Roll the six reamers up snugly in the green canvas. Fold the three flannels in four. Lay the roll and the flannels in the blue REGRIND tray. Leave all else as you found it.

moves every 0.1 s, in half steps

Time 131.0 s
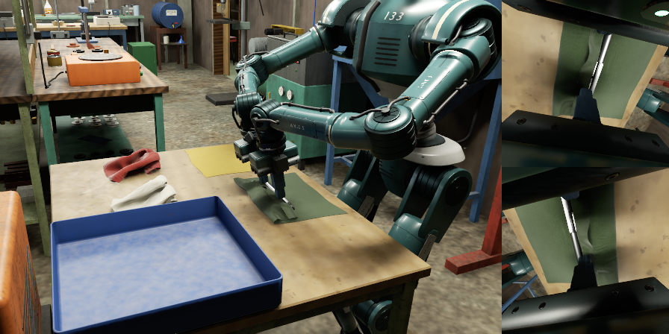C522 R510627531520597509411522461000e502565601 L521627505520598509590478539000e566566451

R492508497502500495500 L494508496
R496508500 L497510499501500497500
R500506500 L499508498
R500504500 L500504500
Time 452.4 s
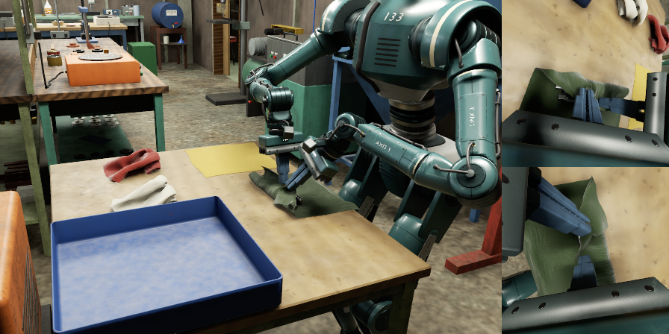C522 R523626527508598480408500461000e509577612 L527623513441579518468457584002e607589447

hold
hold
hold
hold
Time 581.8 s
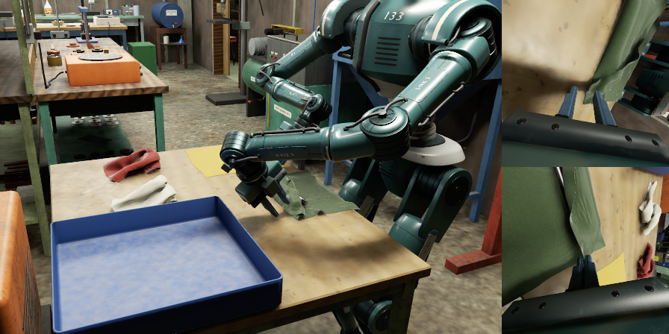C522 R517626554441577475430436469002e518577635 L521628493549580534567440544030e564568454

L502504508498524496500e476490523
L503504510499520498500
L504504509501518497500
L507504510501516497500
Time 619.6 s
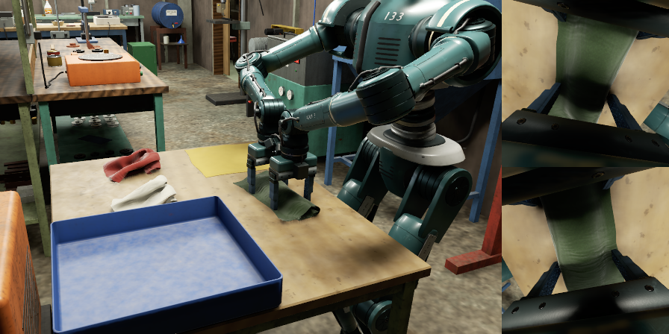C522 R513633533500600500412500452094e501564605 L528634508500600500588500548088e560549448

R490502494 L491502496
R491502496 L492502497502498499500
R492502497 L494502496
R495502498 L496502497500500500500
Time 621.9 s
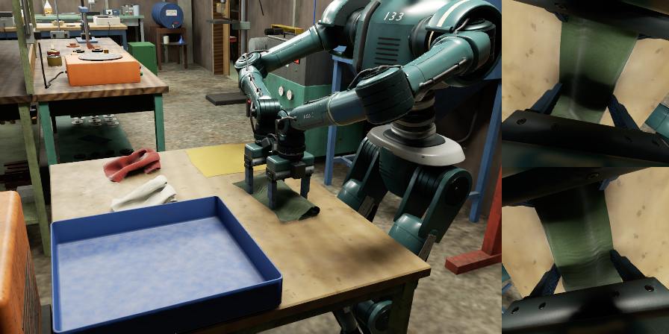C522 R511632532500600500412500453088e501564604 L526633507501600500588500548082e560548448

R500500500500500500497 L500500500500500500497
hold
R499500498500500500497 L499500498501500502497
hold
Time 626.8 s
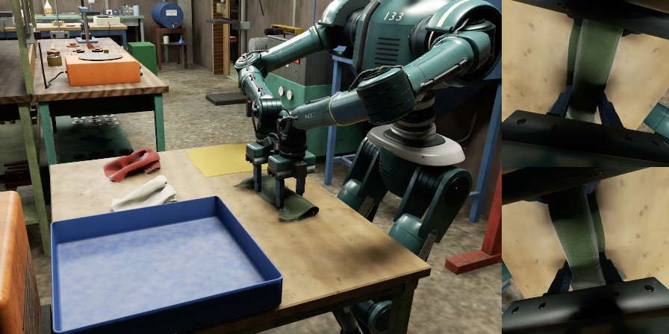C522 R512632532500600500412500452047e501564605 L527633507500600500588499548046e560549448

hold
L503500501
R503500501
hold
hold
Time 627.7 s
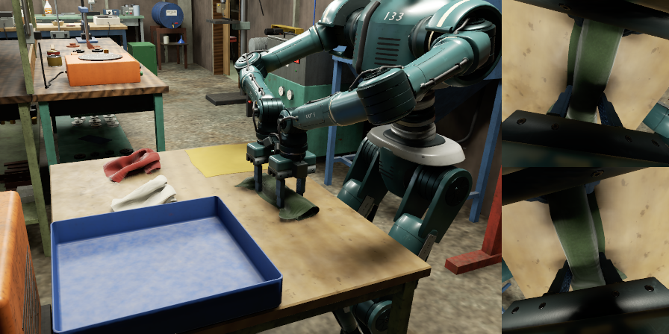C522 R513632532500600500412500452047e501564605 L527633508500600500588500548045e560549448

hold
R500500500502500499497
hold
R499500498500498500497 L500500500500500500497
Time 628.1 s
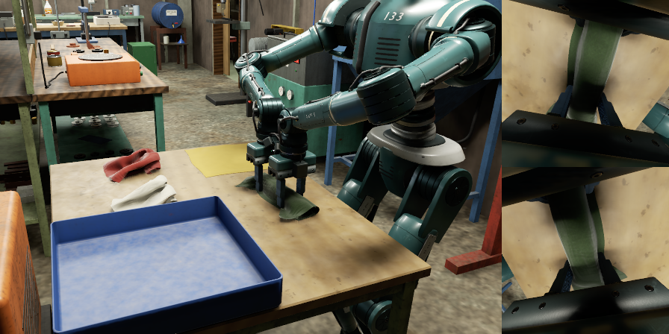C522 R513632532500600501412501452044e501564605 L527633508500600500588500548044e560549448

hold
hold
hold
hold
hold
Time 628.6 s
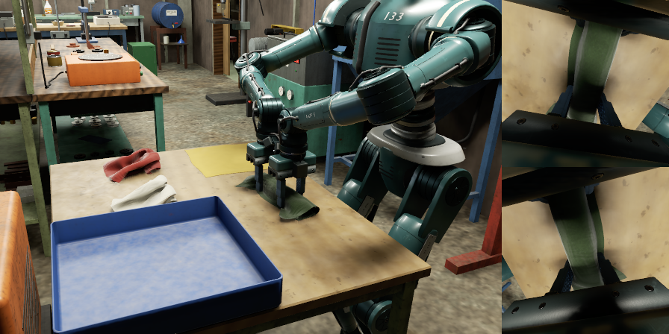C522 R513632532500600500412501452043e501564605 L528633508500600500588499548043e560549448

hold
L500502500
R500502500
R500504500500502500497 L500504500
L500504500498502501500
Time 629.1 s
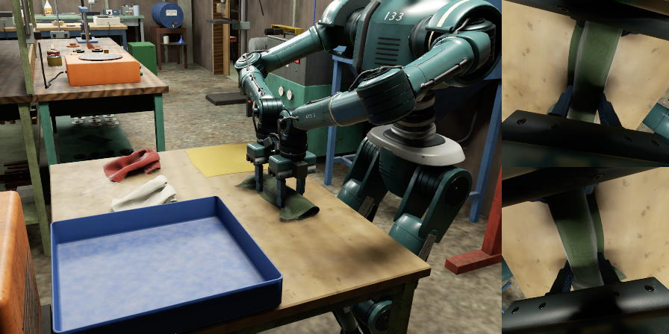C522 R513632532500600500412500452042e501564605 L527633508500600500588500548043e560549448

R498504501 L500504500498502501497
L500504500
R498504501
L502504499
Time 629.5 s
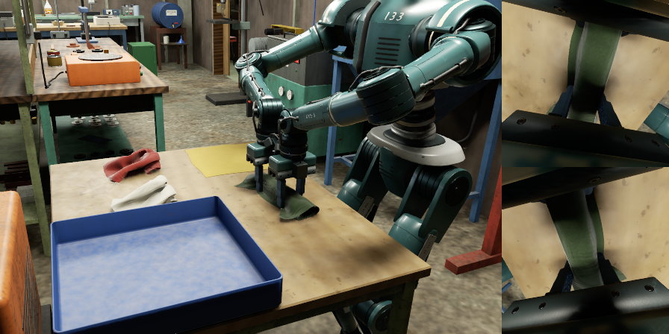C522 R513632532500600500412500452042e501564605 L527633508500600500588501548042e560549448

R498504501501500502500
hold
R498504501500500500500
hold
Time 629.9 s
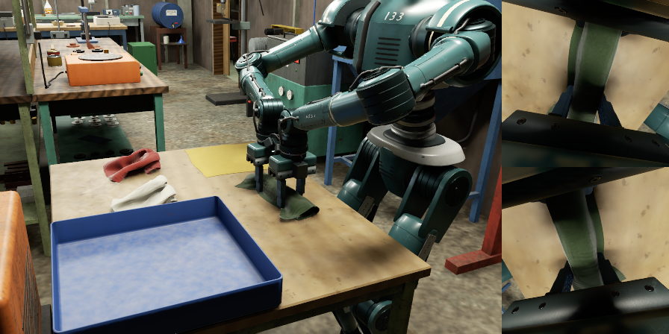C522 R513632532500600500412500452042e501564605 L527633508499600500588501548042e560549448

hold
hold
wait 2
R497504499500500500534 L499504498499500498534
R496504500 L496506497
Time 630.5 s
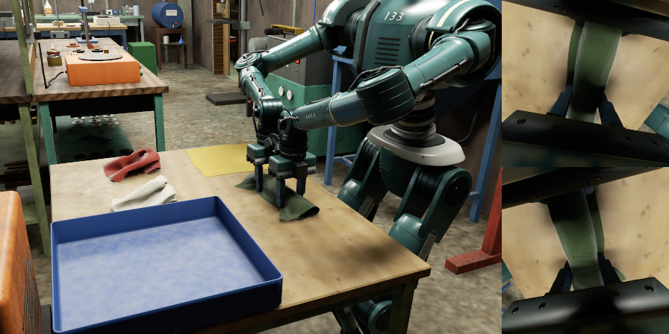C522 R512632532500600500412500452047e501564605 L527633508500600499588500548050e560549448

R492504497 L494504496
R494502496 L493502495
R493504495 L493504495
R491504496 L493504495502500499500
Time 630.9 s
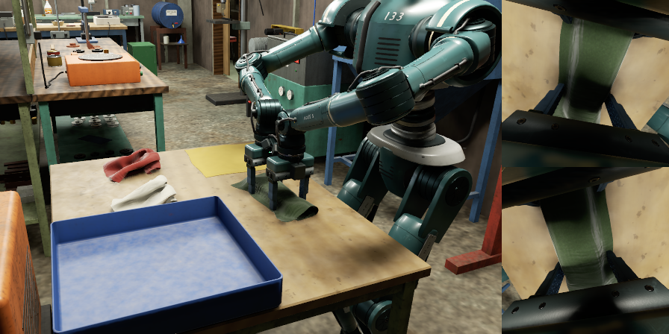C522 R511633531500600500412499452076e501564604 L526634507500600499588500548076e560549448

R491504496 L491504496
R491504496 L491504496
R494504496 L493506495
R495504498
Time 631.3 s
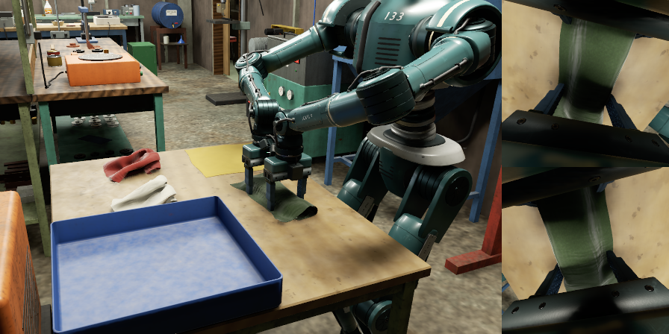C522 R510633531500600500412499452076e501564604 L525634506500600500588500548076e560549448

L496506496
R497504499
hold
hold
R497504499502500499518 L498506496499500498518
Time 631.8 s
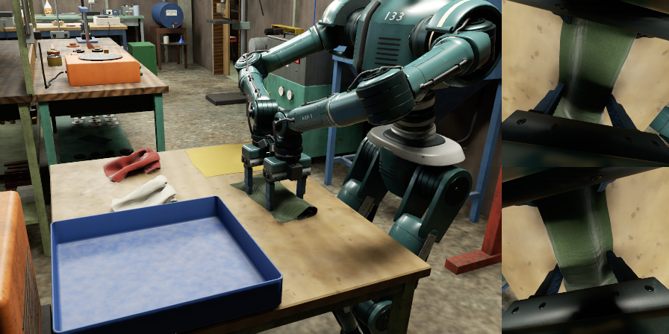C522 R509633531500600500412499452076e501564604 L524634506500600500588500548076e560549448

R496504497
R494504496 L496506496
R494506496 L498506496
R492506497 L499506498
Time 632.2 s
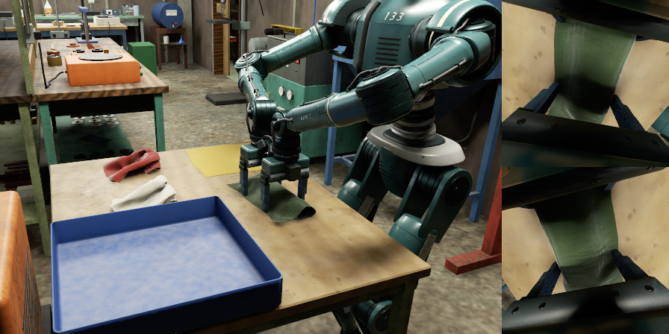C522 R508633530499600500412499452094e501564603 L523634505500600500588500548094e560549448

R492506497 L494506496501500497500
hold
R496504500 L496506496
hold
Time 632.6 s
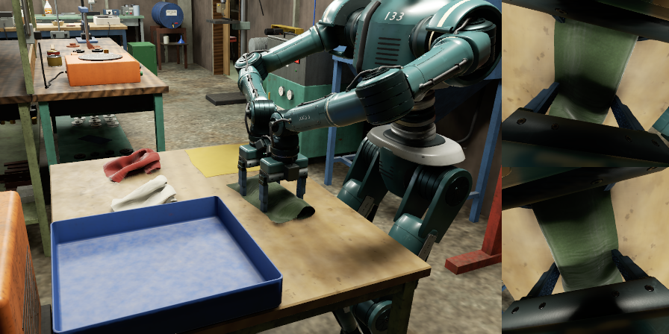C522 R507633529499600500412499452094e501564602 L522634505500600500588500548094e560549448

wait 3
L499504498
hold
L499502498
L499500498
L499498498
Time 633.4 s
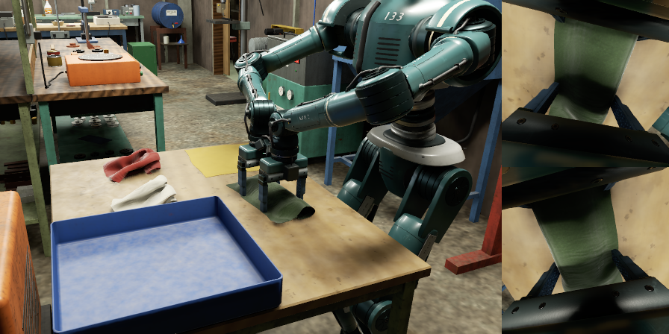C522 R507633529500600500412500452094e501564602 L522633505501600500588499548094e560549448

L499498498
hold
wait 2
L500500500500500500497
hold
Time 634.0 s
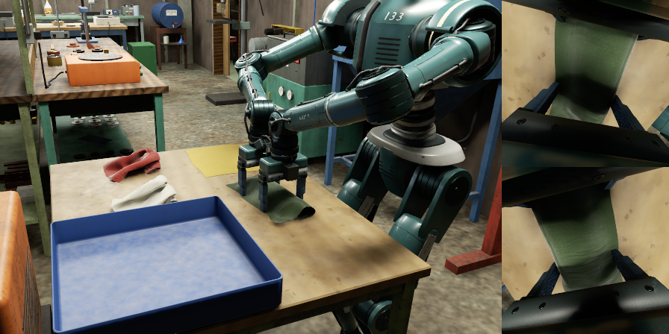C522 R507633529500600500412500452094e501564602 L522633505501600500588499548093e560549448

L500500500
L500500500500500500497
hold
L500500500500500500497
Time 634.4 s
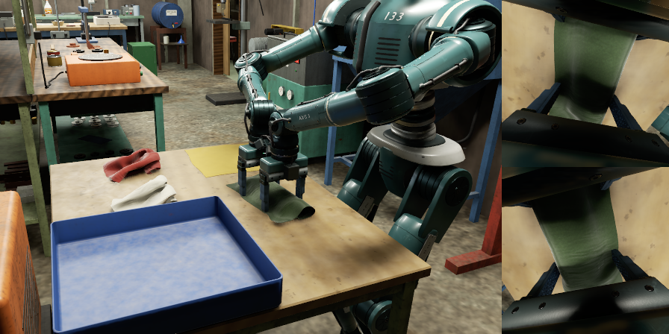C522 R507633529500600500412500452094e501564602 L522633505501600500588499548088e560549448

hold
L497500499500500500497
hold
L498500501500500500497
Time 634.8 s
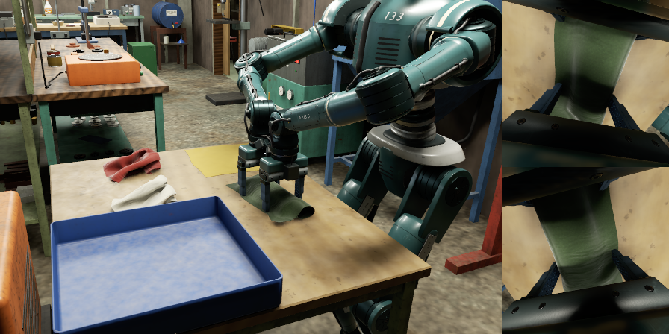C522 R507633529500600500412500452094e501564602 L522633505501600500588499548083e560549448

hold
L500502500500500500497
hold
L499500498500500500497
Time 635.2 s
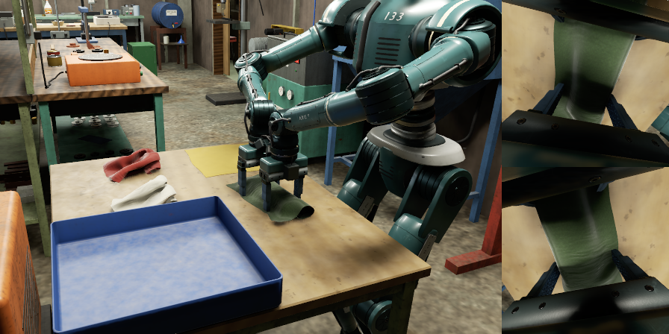C522 R507633529500600500412500452094e501564602 L522633505501600500588499548077e560549448

hold
L499500498500500500497
hold
L498502501500500500497
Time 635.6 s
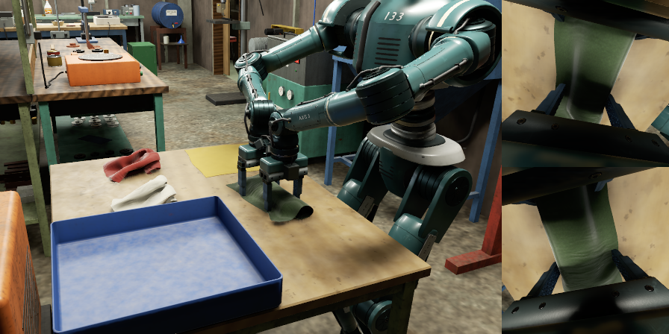C522 R507633529500600500412500452094e501564602 L522633505501600500588499548072e560549448

hold
L500500500500500500497
hold
L499500498500500500497
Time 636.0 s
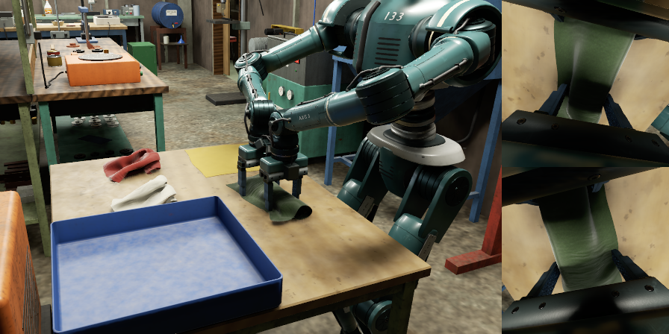C522 R507633529499600500412499452094e501564602 L522633505501600500588499548067e560549448

hold
L497500499500498500497
hold
L498502501500500500497
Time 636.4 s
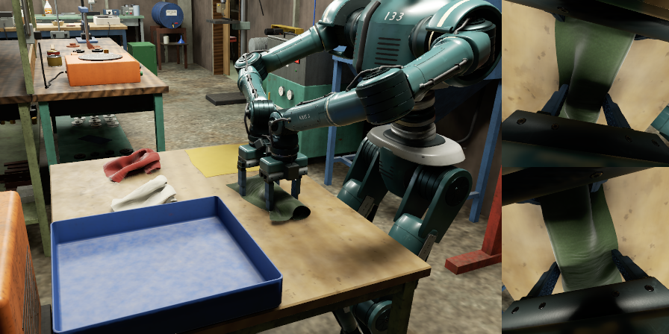C522 R507633529499600500412499452094e501564602 L522633505501600500588499548062e560549448

hold
L500502500500500500497
hold
L500502500500500500497
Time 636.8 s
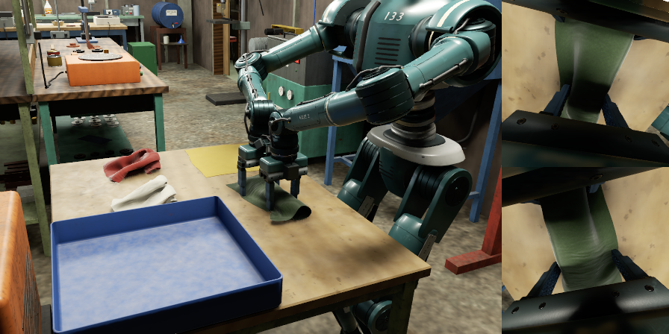C522 R507633529499600500412499452094e501564602 L522633505501600500588499548058e560549448

hold
L500502500500500500497
hold
L499502498500498500497
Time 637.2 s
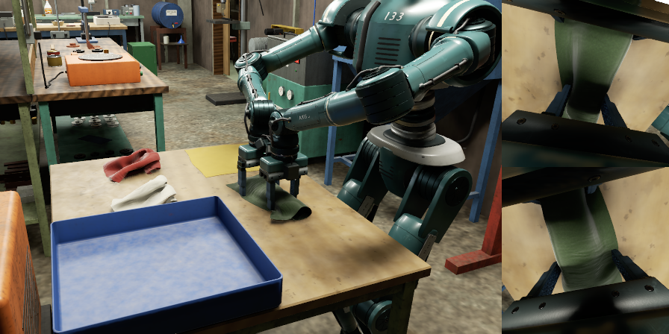C522 R507633529499600500412499452094e501564602 L522633505501600500588499547054e560549448

hold
L500502500500500500497
hold
hold
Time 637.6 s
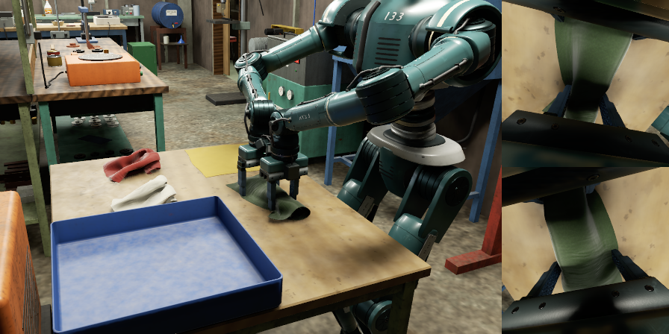C522 R507633529499600500412499452094e501564602 L522633505501600500588500548050e560549448

hold
hold
L503500501
L504500503500500500497
hold
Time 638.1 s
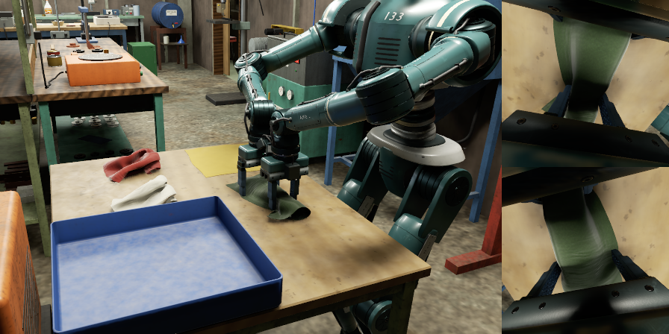C522 R507633529499600500412499452094e501564602 L523633505501600500588500547049e560549448

L504500503
hold
L503500501500498500497
L503500501
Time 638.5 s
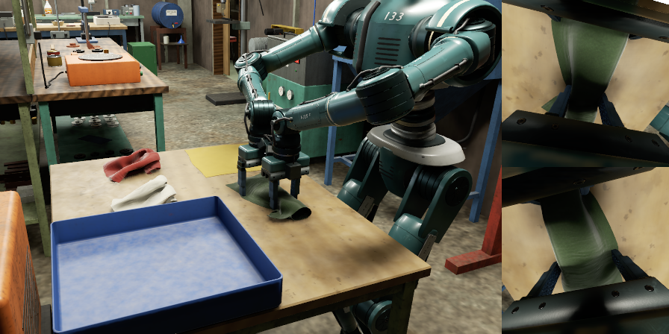C522 R507633529499600500412499452094e501564602 L523633505500600500588500548048e560549448

L504500503
L505500502
hold
L503500501500500500497
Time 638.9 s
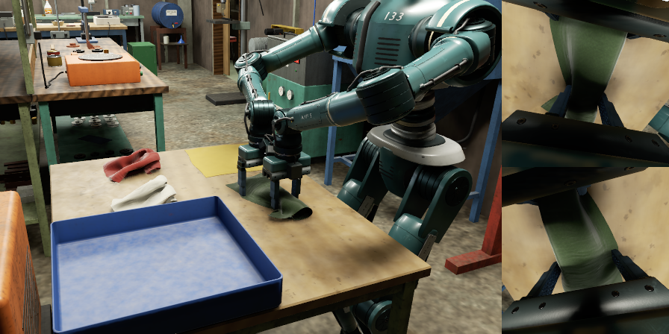C522 R507633529499600500412499452094e501564602 L524633506500600500588500548047e560549448

L504500503
L505500502
L505500502
L504500503
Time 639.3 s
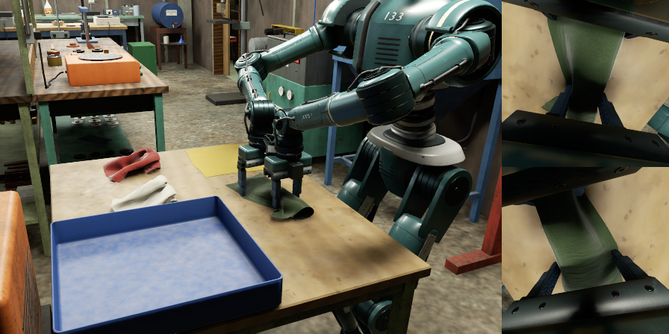C522 R507633529500600500412499452094e501564602 L525633506500600500588500548046e560549448

L504500503
L505500502
L505500502
hold
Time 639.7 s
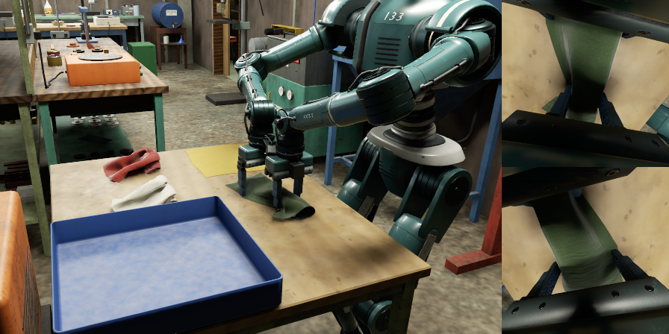C522 R507633529500600500412499452094e501564602 L525633507500600500588500548046e560549448

L504498503
L505498502
L505498502
Le499494498
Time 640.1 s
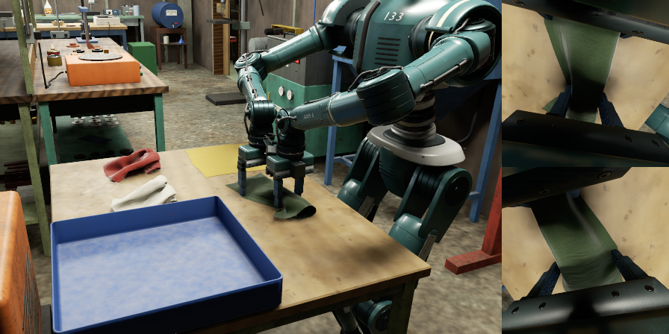C522 R507633529500600500412499452094e501564602 L526633507500600500588500548046e560549448

L505500502
L505498502
L505498502
L505498502
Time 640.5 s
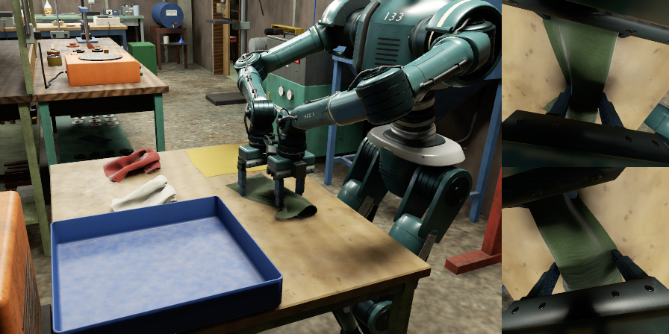C522 R507633529500600500412499452094e501564602 L527632507500600500588500548047e560549448

hold
L505498502
hold
hold
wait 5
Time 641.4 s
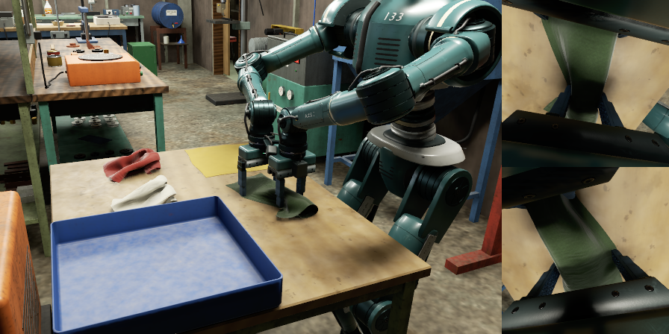C522 R507633529500600500412500452094e501564602 L527632508500600500588500548047e560549448

L503498501500500504507
L503496501498500510500
L502494499493502517500
L497492499490502525500
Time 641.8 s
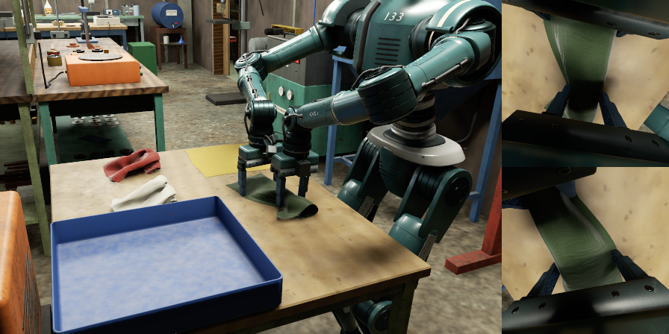C522 R507633529500600500412499452094e501564602 L528632508493600497587507548054e561548447

L497492499488500530500
L497492499488500530500
L498494501493500521500e495498507
L498496501496500513500
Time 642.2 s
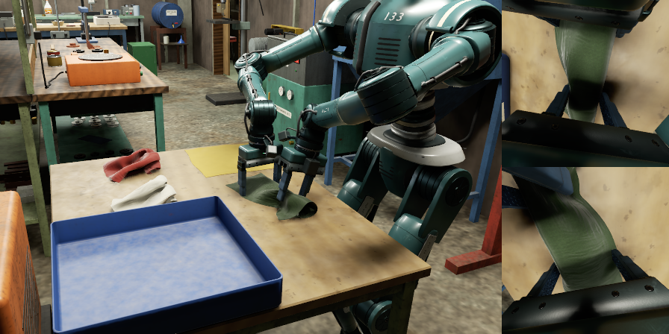C522 R507633529500600500412499452094e501564602 L528630507475596490585527546054e560548447

L498498501498500505497
L498498501498500501509
hold
L499500498500500500500
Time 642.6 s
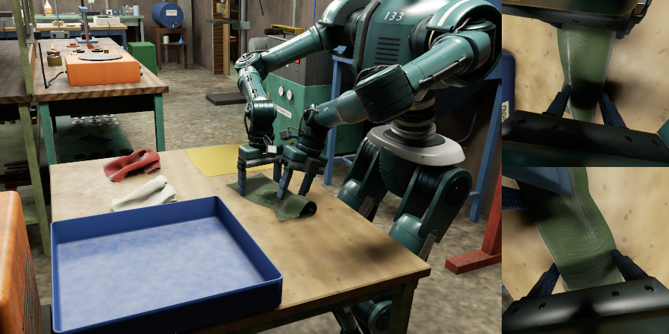C522 R507633529499600500412499452094e501564602 L527630508471595488583531546053e560548448

hold
hold
hold
hold
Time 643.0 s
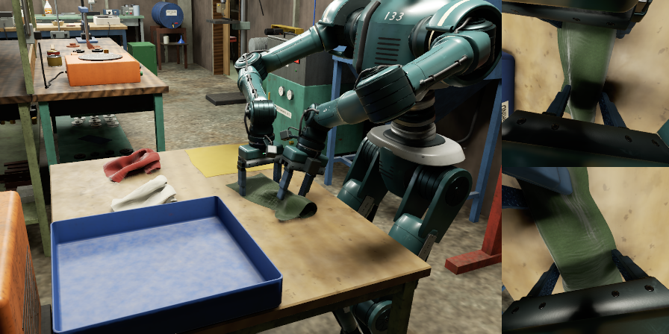C522 R507633529499600500412499452094e501564602 L527630508471595489583531546053e560548448

hold
hold
hold
hold
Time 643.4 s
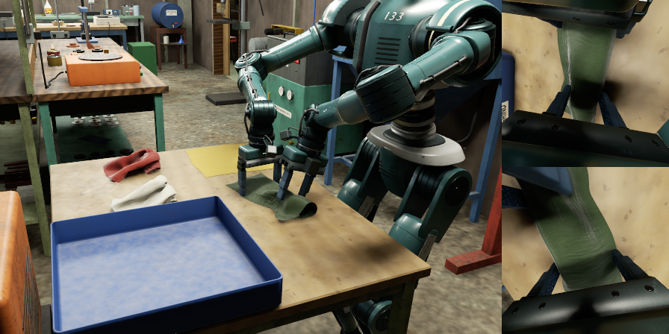C522 R507633529499600500412499452094e501564602 L527630507471595489583531546053e560548448

hold
hold
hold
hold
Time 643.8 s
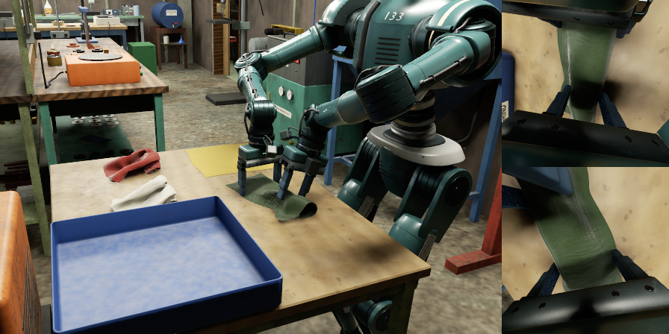C522 R507633529499600500412499452094e501564602 L527630507471595489583531546053e560548448

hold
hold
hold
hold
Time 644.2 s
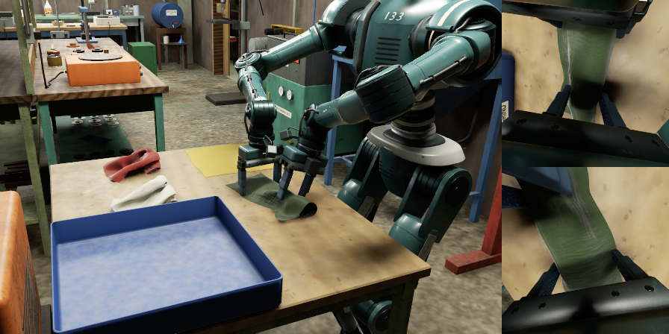C522 R507633529499600500412499452094e501564602 L527630507471595489583531546053e560548448

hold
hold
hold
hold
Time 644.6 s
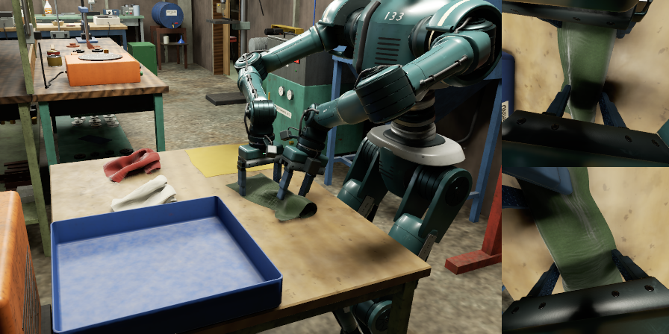C522 R507633529499600500412499452094e501564602 L527630507471595489583531546053e560548448

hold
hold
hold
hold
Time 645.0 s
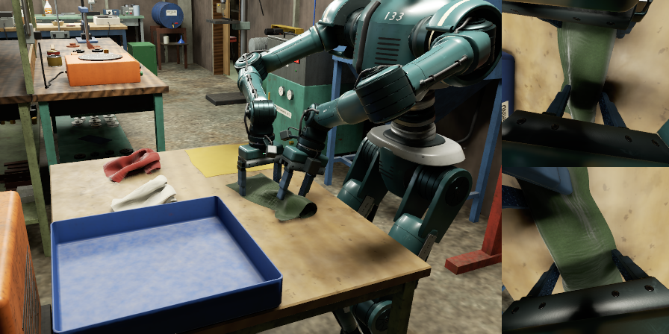C522 R507633529499600500412499452094e501564602 L527630507471595489583531546053e560548448

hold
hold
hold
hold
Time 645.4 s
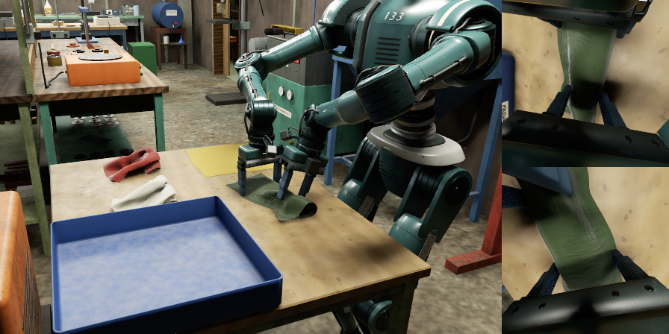C522 R507633529499600500412499452094e501564602 L527630507471595489583531546053e560548448

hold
L498500501500500500497
L498502501500500500496
hold
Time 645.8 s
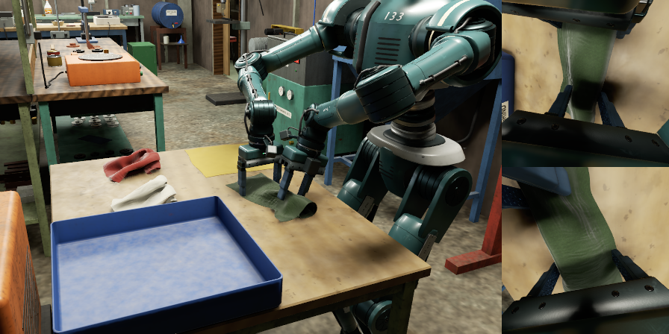C522 R507633529499600500412499452094e501564602 L527630508471595489583530546049e560548448

L500502500499500498497
hold
hold
L500504500501500497497
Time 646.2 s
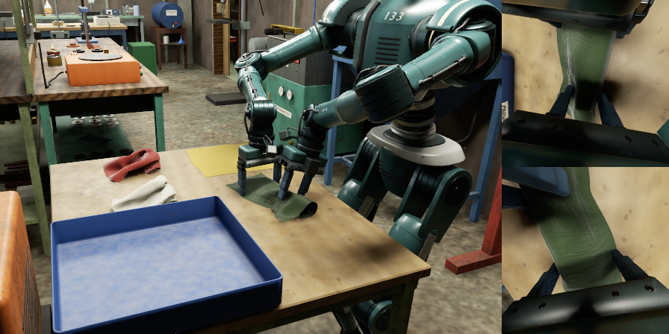C522 R507633529499600500412499452094e501564602 L527630508472595488584530546047e560548448

hold
L500506500502500495500
L500506500503500492500
L500508500504500491500
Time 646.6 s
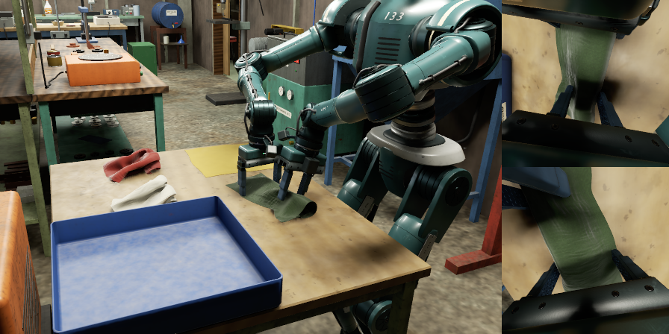C522 R507633529499600500412499452094e501564602 L527630508475596489585527546045e560548448

L502508499504500491500
L502508499504500489496
L503510501504500489509
L503510501504500489500
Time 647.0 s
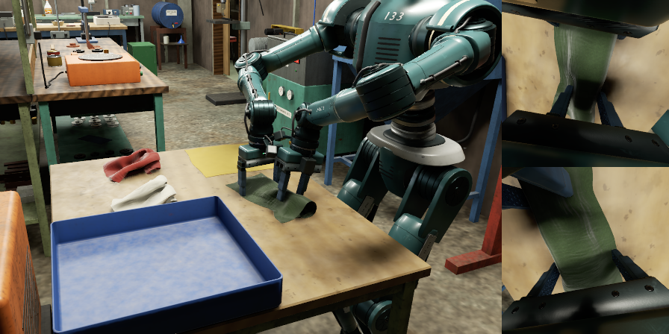C522 R507633529499600500412499452094e501564602 L527630508481598492586520548047e560547448

L503512501504500489500
L503510501504502489509
L503510501505502488500
L503508501505502488509
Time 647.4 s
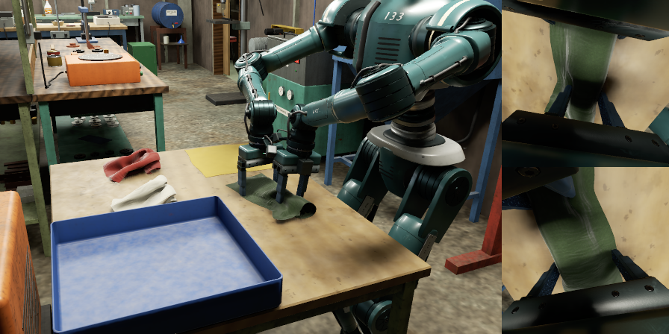C522 R507633529499600500412499452094e501564602 L527631508487599494587514548049e560547448

L504510500504502489500
L503512501504500489500
L503512501505500488500
L504514500506500486500
